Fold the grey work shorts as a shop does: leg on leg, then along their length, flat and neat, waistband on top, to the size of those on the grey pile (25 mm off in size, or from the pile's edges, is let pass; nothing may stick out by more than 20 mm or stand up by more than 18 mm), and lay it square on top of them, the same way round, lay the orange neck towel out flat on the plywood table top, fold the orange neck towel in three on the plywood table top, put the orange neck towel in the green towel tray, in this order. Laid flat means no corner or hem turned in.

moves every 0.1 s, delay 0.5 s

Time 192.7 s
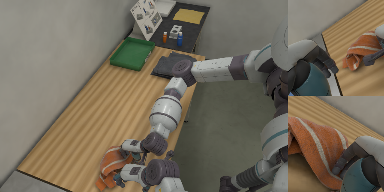C544 R484782420494600505419492559038t521529653i530588654m505587654e556711505 L490741363500600500593500464071t522487653i530396655m506396654e553682243

R496503503
R495503504t501505500i500496500m500495500
R495503504t501505500i500496500m500495500
R495503504t501505500i500496500m500495500
R496503504t501505500i500496500m500495500e498497501
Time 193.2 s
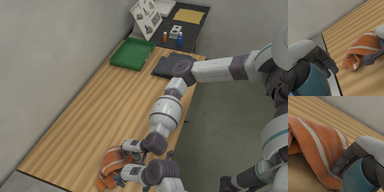C544 R483782420494600504419493559038t521528653i530587654m505586654e556711505 L490741363500600500593500464071t522487653i530396655m506396654e553682243

R496503504t500506500i500496500m500495500
Rt500506500i500496500m500495500
Rt500507500i500496500m500495500
R499503502t500507499i500496500m500495500
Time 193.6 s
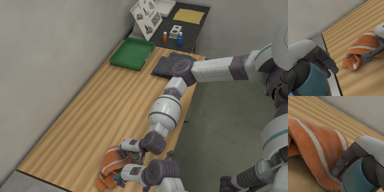C544 R482782421494600504419493559029t521531653i530581654m505579654e556710505 L490741363500600500593500464071t522487653i530396655m506396654e553682243

Rt500508499i500496500m500495500
Rt500507499i500495500m500495500
Rt500505500i500495500m500494500
Rt500505500i500495500m500494500
